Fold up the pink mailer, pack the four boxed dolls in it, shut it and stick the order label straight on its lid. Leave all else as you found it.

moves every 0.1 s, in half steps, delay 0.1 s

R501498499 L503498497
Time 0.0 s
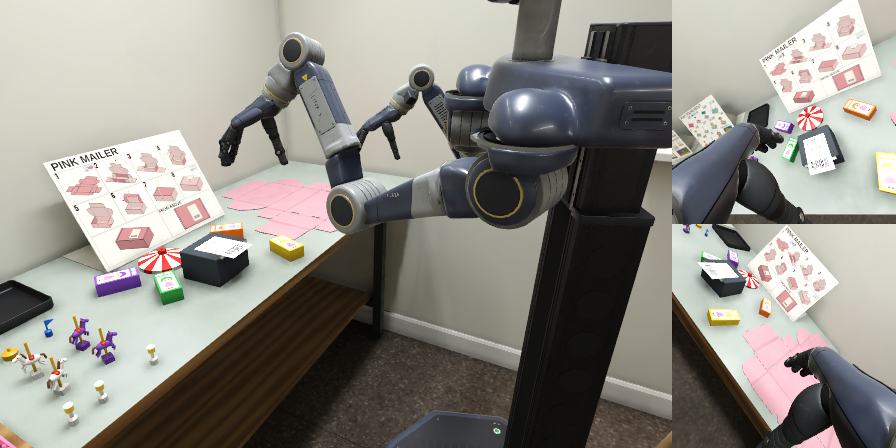C524 R528582551500600500401500515096t515488623i521606624m504606625r487607622l472604602e600592548 L458563476500600500599500485096t515512623i521394624m504394625r487393622l472396602e510575437

R488502484501500501500
R466506463501500504500
R447510445500500506500
R434514436501500507500 L500500497
R428514430501500507500
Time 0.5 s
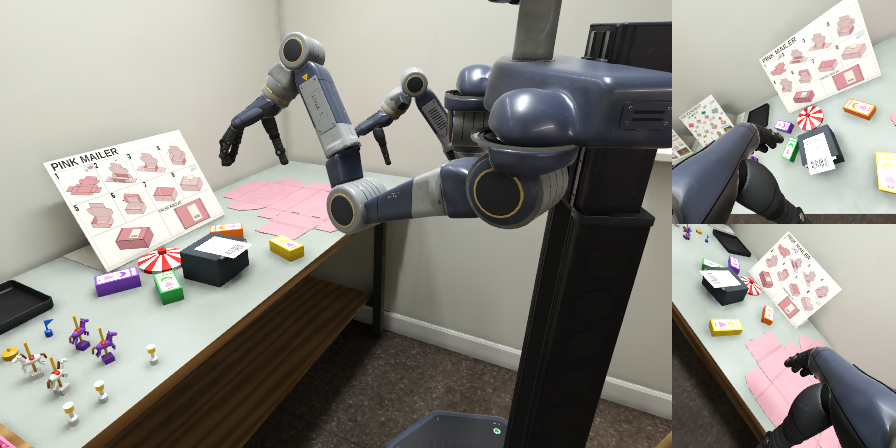C524 R519584543497600500401497515096t515488623i521606624m504606625r487607622l472604602e595593549 L458563476500600500599500485096t515512623i521394624m504394625r487393622l472396602e510575437

R428514427501500507500e441500513
R430514429502500509500e439498510
R430514429501500510500e435500506
R428514427500500508500
R428516430501500507500
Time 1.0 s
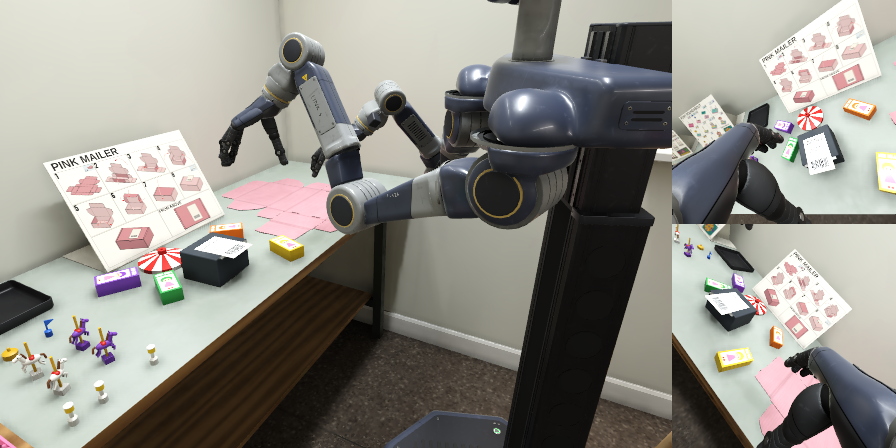C524 R498589524490600501402490515096t515488623i521606624m504606625r487607622l472604602e578593552 L458563476500600500599500485096t515512623i521394624m504394625r487393622l472396602e510575437

R429516432502500509500
R432514432501500510500
R442512439
R453510451500498506500e450492486
R468506467
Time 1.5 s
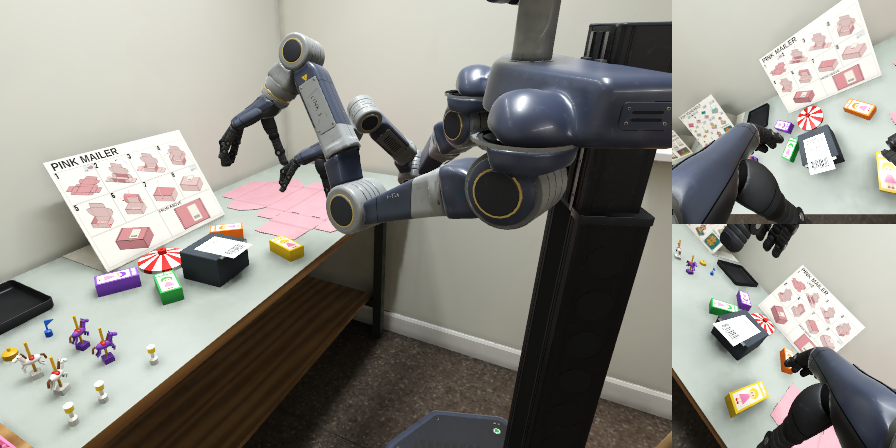C524 R479593507485599502402485515096t515488623i521606624m504606625r487607622l472604602e557593549 L458563476500600500599500485096t515512623i521394624m504394625r487393622l472396602e510575437

hold
R502498496501500501500
hold
hold
Re496518484
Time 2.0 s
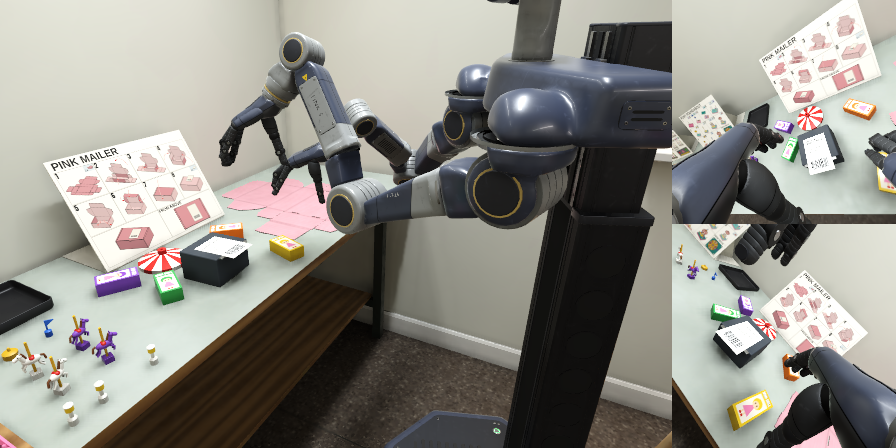C524 R476593504483599503403483514096t515488623i521606624m504606625r487607622l472604602e553592548 L458563476500600500599500485096t515512623i521394624m504394625r487393622l472396602e510575437

Re492544459
Re488556443
Re489554437
Re489548437
Re489542437
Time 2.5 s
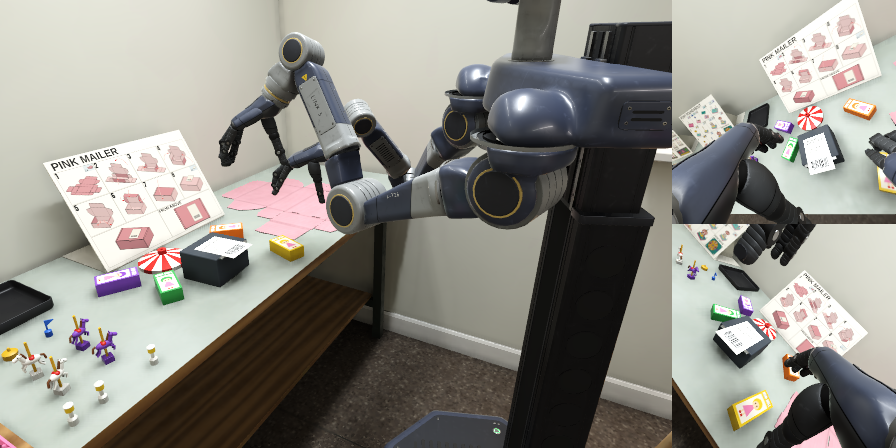C524 R476593504483599502403483514096t515488623i521606624m504606625r487607622l472604602e551602538 L458563476500600500599500485096t515512623i521394624m504394625r487393622l472396602e510575437

Re487536439
Re489530440
Re490526441
Re491520446
R501500499
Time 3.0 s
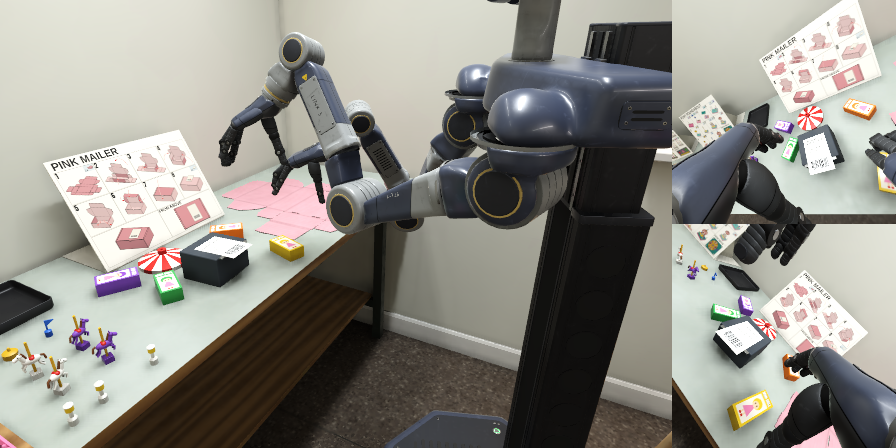C524 R476593504483599502403483514096t515488623i521606624m504606625r487607622l472604602e548612521 L458563476500600500599500485096t515512623i521394624m504394625r487393622l472396602e510575437

hold
hold
hold
hold
B500499499
B500494496
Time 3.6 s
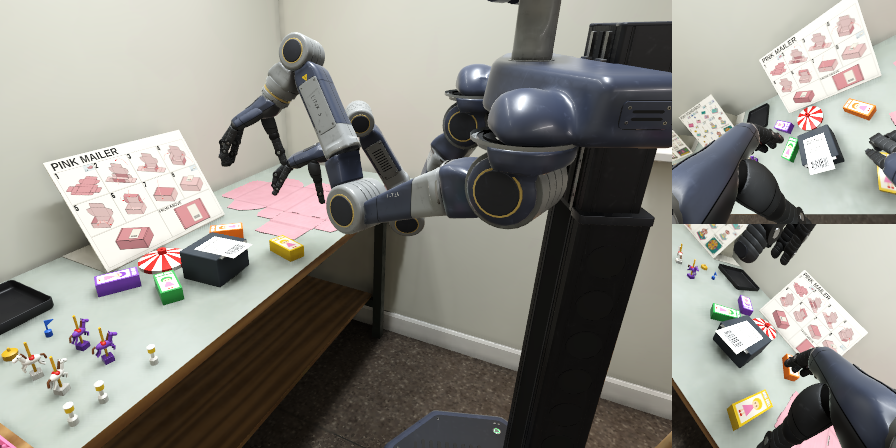C524 R476594504483599503403483514096t515488623i521606624m504606625r487607622l472604602e547613517 L458563476500600500599500485096t515512623i521394624m504394625r487393622l472396602e510575437

R501498499 B499485492
B498476486
B497467481
B496459476
B495452473
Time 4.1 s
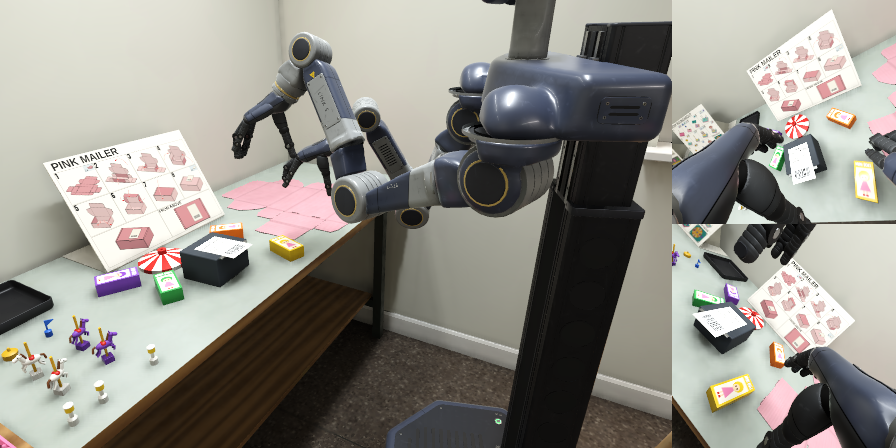C524 R484593525483599504404483520096t515488623i521606624m504606625r487607622l472604602e556613534 L464563498500600500598500479096t515512623i521394624m504394625r487393622l472396602e514575456

B495447469
L503498500 B495443467
B494440465
B493438464
B493437464
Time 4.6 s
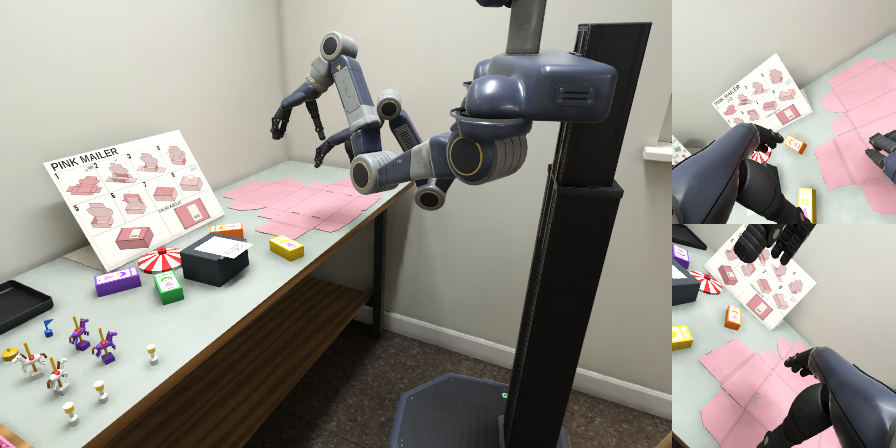C524 R502594564484599505407483531096t515488623i521606624m504606625r487607622l472604602e572613561 L479563539500600500595500468096t515512623i521394624m504394625r487393622l472396602e523575488

B494438464
B494441466
B495446468
B496451471
B496457475
